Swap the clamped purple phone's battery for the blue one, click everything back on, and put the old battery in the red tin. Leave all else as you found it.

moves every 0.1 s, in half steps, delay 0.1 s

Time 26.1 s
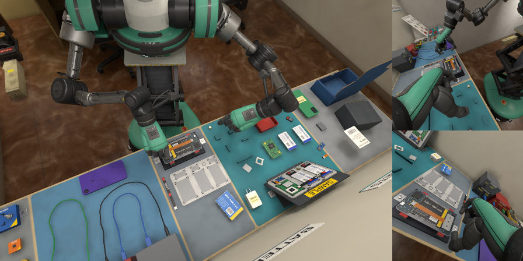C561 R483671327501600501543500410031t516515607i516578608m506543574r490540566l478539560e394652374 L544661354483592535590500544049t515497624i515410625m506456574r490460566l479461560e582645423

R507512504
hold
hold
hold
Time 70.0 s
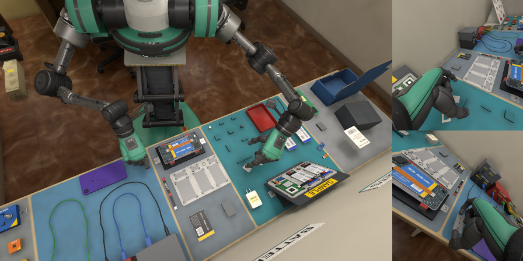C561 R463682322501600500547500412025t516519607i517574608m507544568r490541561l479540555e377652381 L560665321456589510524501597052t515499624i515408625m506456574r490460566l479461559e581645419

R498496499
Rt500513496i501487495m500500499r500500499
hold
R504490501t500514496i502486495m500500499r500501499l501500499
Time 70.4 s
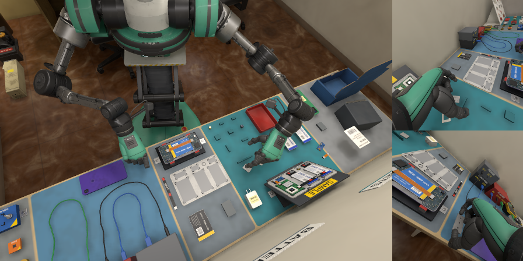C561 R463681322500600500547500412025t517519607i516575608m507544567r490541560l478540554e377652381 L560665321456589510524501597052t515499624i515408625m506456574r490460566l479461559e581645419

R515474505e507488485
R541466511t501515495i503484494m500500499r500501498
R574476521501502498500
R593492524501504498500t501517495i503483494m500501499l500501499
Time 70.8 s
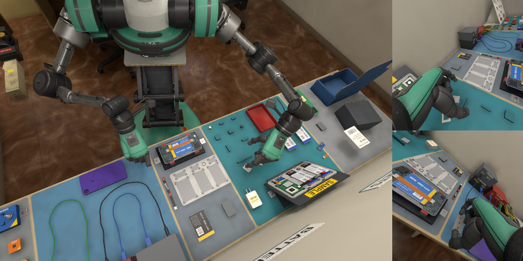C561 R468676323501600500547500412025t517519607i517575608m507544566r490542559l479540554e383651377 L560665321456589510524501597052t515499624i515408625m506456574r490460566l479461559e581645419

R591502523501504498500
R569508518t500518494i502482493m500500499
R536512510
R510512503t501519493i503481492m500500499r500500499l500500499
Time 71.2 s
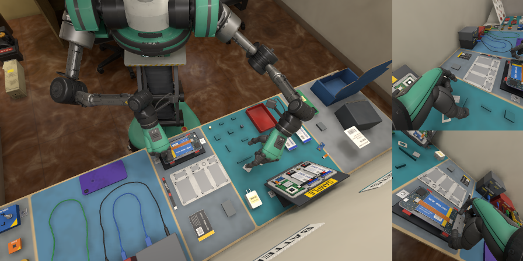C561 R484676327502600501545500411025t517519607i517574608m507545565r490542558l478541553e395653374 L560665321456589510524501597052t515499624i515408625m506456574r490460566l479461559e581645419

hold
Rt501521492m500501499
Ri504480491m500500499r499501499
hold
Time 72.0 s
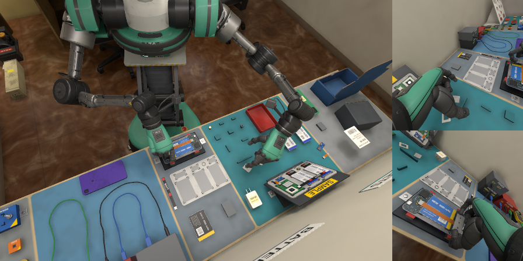C561 R486678327505600503544500410025t517520607i518575608m507545564r489543557l478541552e395654375 L560665321456589510524501597052t515499624i515408625m506456574r490460566l479461559e581645419

R498504499501500496500
R500504500
R502504501
R502506501
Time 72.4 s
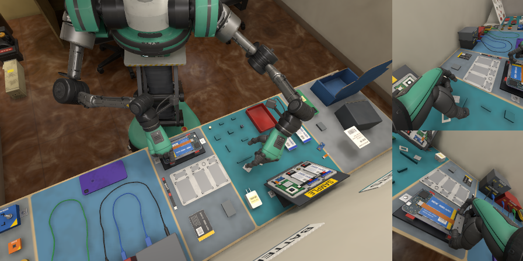C561 R486679327508600504544500410025t517520607i518575608m507545564r489543557l478541552e394655376 L560665321456589510524501597052t515499624i515408625m506456574r490460566l479461559e581645419

R500508500
R499514502 L500500500
R497520500
R496524502
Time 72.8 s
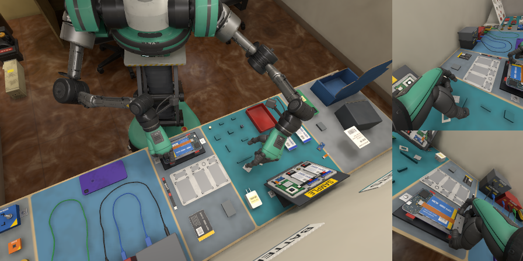C561 R486680327508600503544499410025t516520607i518575608m507545564r489543557l478541552e394655376 L560665321456589510524501597052t515499624i515408625m506456574r490460566l479461559e581645419

R496528502
R497530500
R497530500
hold
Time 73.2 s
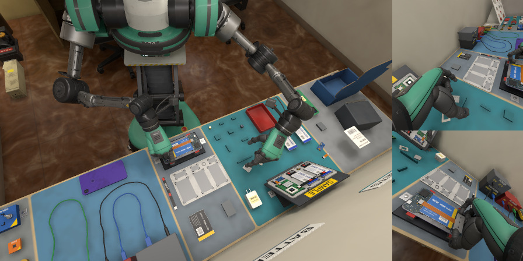C561 R486681327509600502544498410025t517520606i518576607m507545564r489543557l478541552e393656377 L560665321456589510524501597052t515499624i515408625m506456574r490460566l479461559e581645419

hold
R500516500t501510498i501488497
R501506498t499500500i500499500
R501502498t499499500i500501500
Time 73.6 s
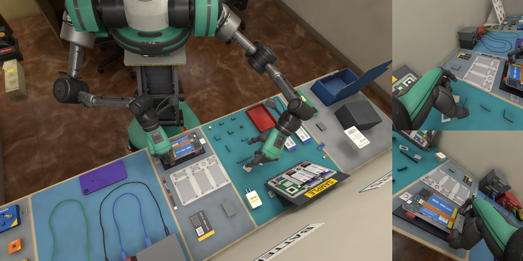C561 R486680327508600503544499410025t517520606i518576607m507545564r489543557l478541552e394656376 L560665321456589510524501597052t515499624i515408625m506456574r490460566l479461559e581645419

R501498498t500498500i500502500
R501494498t500498501i500503502
R500488500t500498501i500502501
R493474499503500497500t499498501i499501501m500499503r500499502l500500502
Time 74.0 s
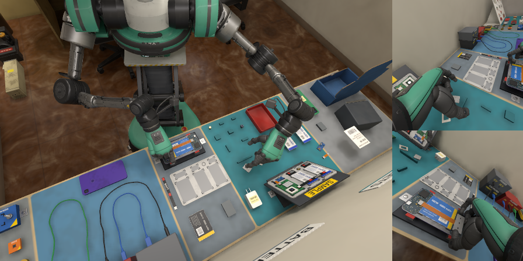C561 R486679327508600504544500410029t516518607i518578608m507545564r489543557l478541552e394655376 L560665320456589510524501597052t515499624i515408625m506456574r490460566l479461559e581645419

R480460493502500494500t500498501m500500506r500498504l500500503e480484493
R445464479505500488500t500498501m500499507r500498506l501498505
R411476466507500485500i499500500m499500506r500500504l501498504
R393488458510500482500m499500505r500501503l500499502
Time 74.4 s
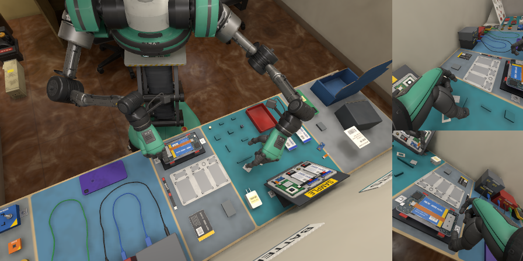C561 R476673323515599507544500410031t516515608i516578609m507544571r490541562l478540557e385653377 L560665320456589510524501597052t515499624i515408625m506456574r490460566l479461559e581645419

R392494457510502482500r500500502l500500502
R390500456509502484500r500500502
R392500457507500482500
R392500457509500481500r500499501l501500501
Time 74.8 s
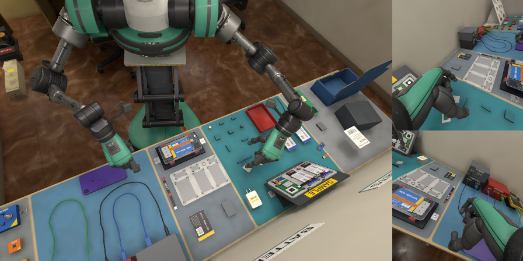C561 R453672314527595513544500410031t516515608i516578608m506544574r490542564l478540558e370650385 L560665321456589510524501597052t515499624i515408625m506456574r490460566l479461559e581645419

R392502457510500482500r500499501
R393506458509502484500
R402510461506502484500r500499501
R433516474505500488500
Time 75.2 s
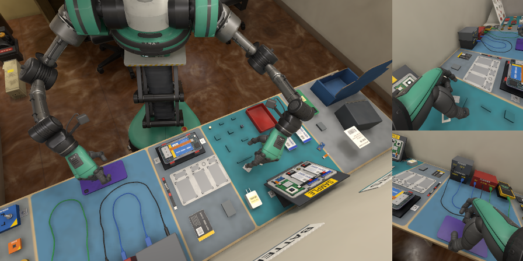C561 R432673306539590518543500410031t516515608i516578608m506544574r490540566l479539559e362648391 L560665321456589510524501597052t515499624i515408625m506456574r490460566l479461559e581645419

R468520488502500494500
R491516498
Re497494500
R500500500
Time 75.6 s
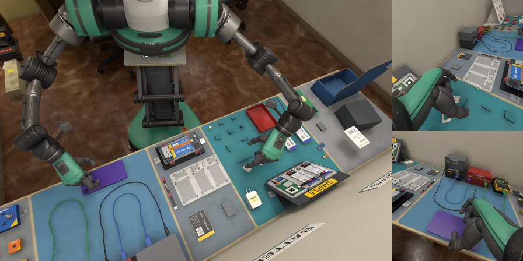C561 R428676305541589519543500410031t516515608i516578608m506544574r490540566l479539559e362648392 L560665320456589510524501597052t515499624i515408625m506456574r490460566l479461559e581645419

hold
hold
Rt500498504i499503505
Rt501491512i498512513
Rt501482515i499521515
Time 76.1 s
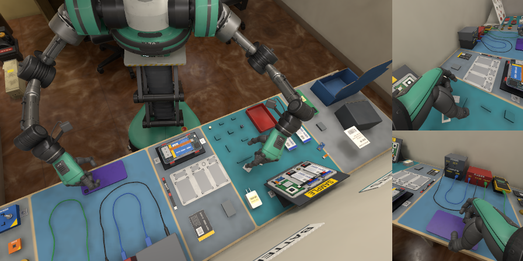C561 R427676304541589519543500410034t516514610i515581612m506544574r490540566l479539559e362648392 L560665320456589510524501597052t515499624i515408625m506456574r490460566l479461559e581645419

Rt499477511i501522509
Rt499482504
Rt498491500
Rt499497499i500501500
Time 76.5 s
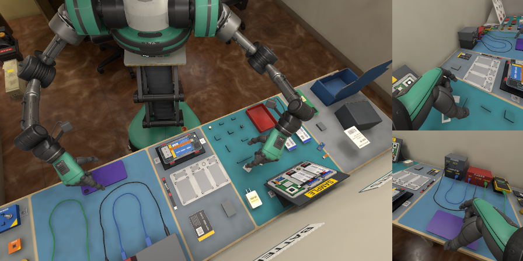C561 R427676304541589519543500410070t516489624i515605624m506544574r490540566l479539559e362648392 L560665321456589510524501597052t515499624i515408625m506456574r490460566l479461559e581645419

hold
hold
Rt500502500i500499500
R501502498t500511502i500494502
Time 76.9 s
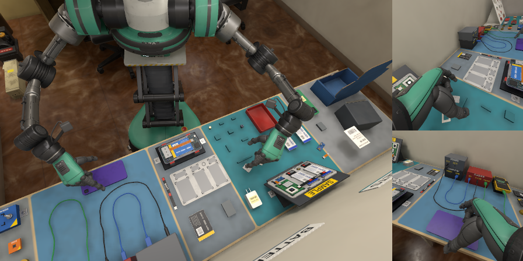C561 R427676304541589519543500410071t515489623i515605624m506544574r490540566l479539559e362648392 L560665321456589510524501597052t515499624i515408625m506456574r490460566l479461559e581645419

R501506498t500516501i500489501
R503508500501500498500t500515501i500485501
R503510500t500504500i500488500
R501512498t500503500i500496500
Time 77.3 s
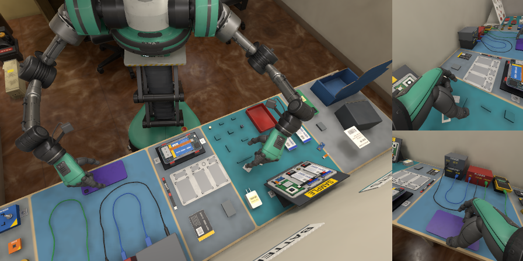C561 R428678304542589520543500410048t515504624i515591625m506544574r490540566l479539559e362648391 L560665321456589510524501597052t515499624i515408625m506456574r490460566l479461559e581645419

R500512500t500504500i500498500
R500512500t500503500
R500512500
R500512500
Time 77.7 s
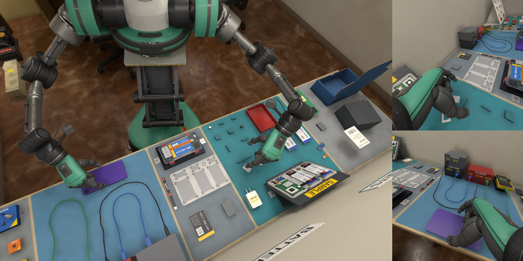C561 R428681304542589520543500410044t515507625i515588625m506544574r490540566l479539559e363649392 L560665321456589510524501597052t515499624i515408625m506456574r490460566l479461559e581645419

R500512500
R500510500
R502508501
R502508501
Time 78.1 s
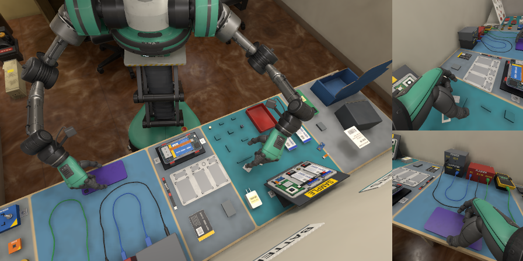C561 R428683304542589520543500410044t515507625i515588625m506544574r490540566l479539559e363650392 L560665320456589510524501597052t515499624i515408625m506456574r490460566l479461559e581645419

R500508500
hold
Rt499500500
Ri499499500
Rt498500500
Rt498502500
Rt499508500
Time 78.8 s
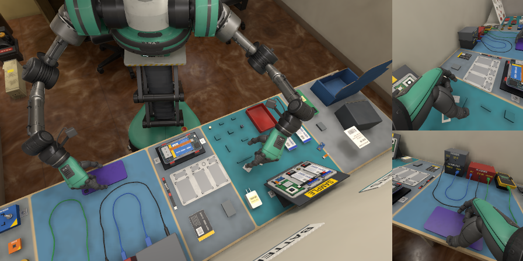C561 R428683304542589520543500410043t516507624i515588625m506544574r490540566l479539559e363650392 L560665321456589510524501597052t515499624i515408625m506456574r490460566l479461559e581645419

Rt499500500i500498500
R499504502t500507500i501491500m500500499r500501499
Rt500513499i501485499m501500497r500500497l500500497
Rt500518499i501481499
Rt500518498i501483498m500500497r500500497l501500497
Rm500500497r500500497l501501498
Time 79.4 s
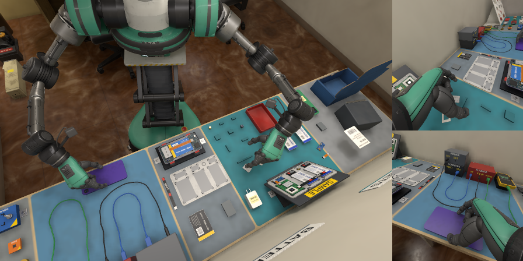C561 R428683304542589519543500410037t517511624i515582625m507544571r490540563l479540556e363650392 L560665321456589510524501597052t515499624i515408625m506456574r490460566l479461559e581645419

Ri501483498m500500497l501501498
Rm500500497r500500497l500500498
R500504500m500500497l500500498
R499498502m500500497r500501497l500500498
R499492502
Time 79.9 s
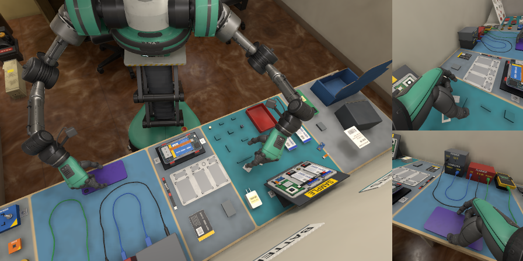C561 R428683304542589520543500410037t517511625i515582625m506544566r490540559l479540553e363650392 L560665321456589510524501597052t515499624i515408625m506456574r490460566l479461559e581645419

R500484500m500500497r500501498l500501498
R500474500
R500468500
R500466500m500501499r500501499l500501499
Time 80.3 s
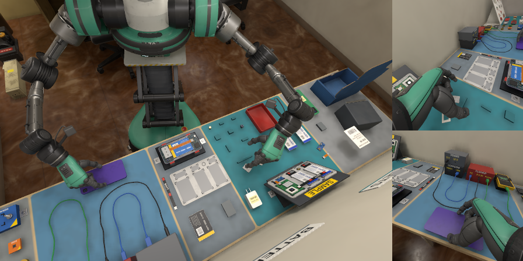C561 R428680304542589520543500410037t516511625i515582625m506544563r490541557l478541551e363649392 L560665320456589510524501597052t515499624i515408625m506456574r490460566l479461559e581645419

R500476500
hold
Rr499502499
hold
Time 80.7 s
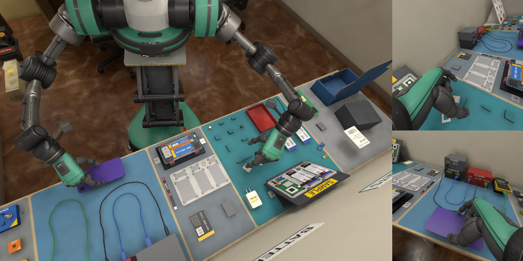C561 R428676304542589520543500410037t516511625i515582625m506545563r490543556l478542551e362648391 L560665320456589510524501597052t515499624i515408625m506456574r490460566l479461559e581645419

R502498501
R510486506
R525474511
R553476522
R579484531
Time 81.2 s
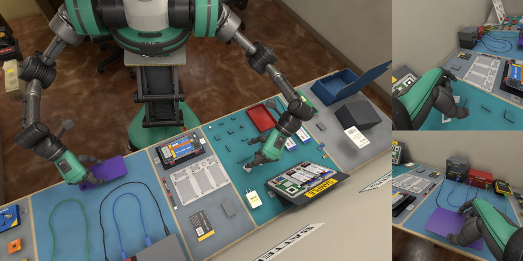C561 R432673305542589520543500410037t516511625i515582625m506545563r489543556l478542551e362647391 L560665320456589510524501597052t515499624i515408625m506456574r490460566l479461559e581645419

R594490538
R595494537
R594498538
R594498538500500497500
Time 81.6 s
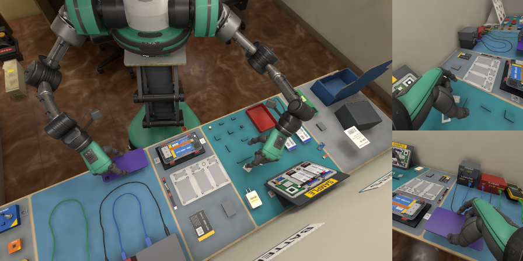C561 R453671314542589519543500410037t516511625i515582625m506545563r489543556l478542551e369651387 L560665321456589510524501597052t515499624i515408625m506456574r490460566l479461559e581645419

R594496538
R594496538
R594498538
R594498538500498500500
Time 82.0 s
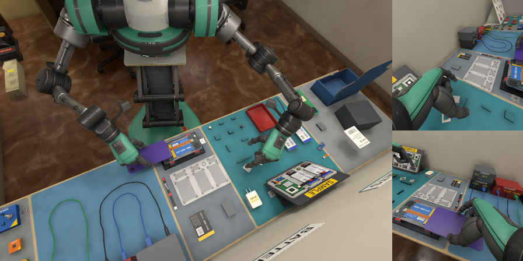C561 R471670321543588519543499410037t516511625i515582625m506545563r489543556l478542551e375654385 L560665321456589510524501597052t515499624i515408625m506456574r490460566l479461559e581645419

R594498538
R592498537500500497500e557510480
R582502534
R567504526
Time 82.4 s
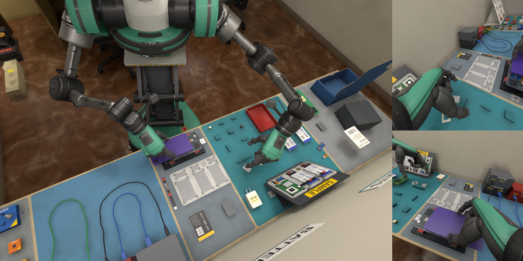C561 R492670329544588520543499410037t516511625i515582625m506545563r489543556l478542551e390658380 L560665321456589510524501597052t515499624i515408625m506456574r490460566l479461559e581645419

R541508517
R519510509
hold
hold
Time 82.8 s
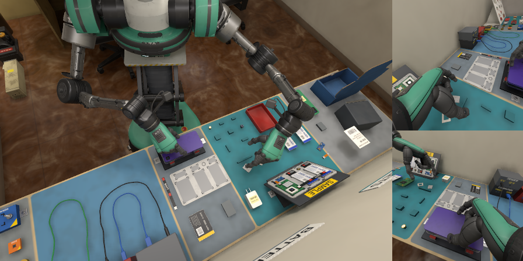C561 R498672332544588520543498410037t516511625i515582625m506545563r489543556l478542551e394659379 L560665320456589510524501597052t515499624i515408625m506456574r490460566l479461559e581645419

hold
hold
R497506500502498501500
R496510499503498503500
R496512499503498503500
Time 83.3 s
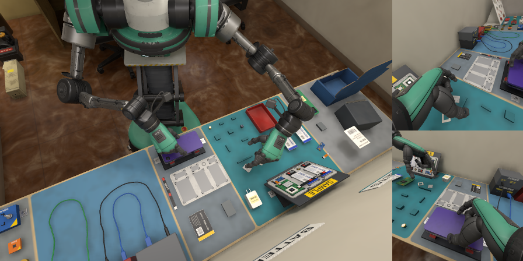C561 R498673332543588521544500410037t516511625i515582625m506545563r489543556l478542551e394659380 L560665321456589510524501597052t515499624i515408625m506456574r490460566l479461559e581645419

R498512499503498503500
R500512500
R502510501
R499506502
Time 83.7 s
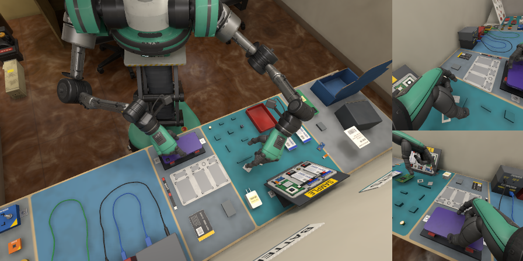C561 R497675331542588522545501411037t516511625i515582625m506545563r489543556l478542551e394659380 L560665321456589510524501597052t515499624i515408625m506456574r490460566l479461559e581645419

hold
hold
R500504500502498501500
R500504500502496501500
R499508502
